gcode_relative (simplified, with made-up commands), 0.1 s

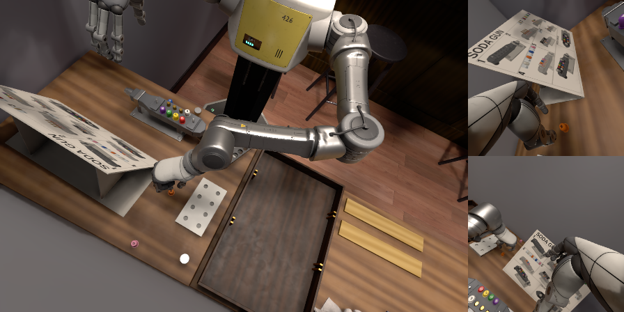R 514 -258 374, 0 0 -100, 100 0 0, 104, tips 9 -10 133, 25 112 135, 7 113 135, -11 113 131. L 695 -88 81, 14 6 -99, -39 92 0, 22, tips 14 -24 134, 17 -77 136, 7 -47 80, -11 -44 71. Base. Camera 882 40 766, -46 1 -89, -34 92 19

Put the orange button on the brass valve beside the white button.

T2 G91 G1 X0.2 Y0.0 Z-6.3 A-0.9 B2.4 C2.2 S21.3
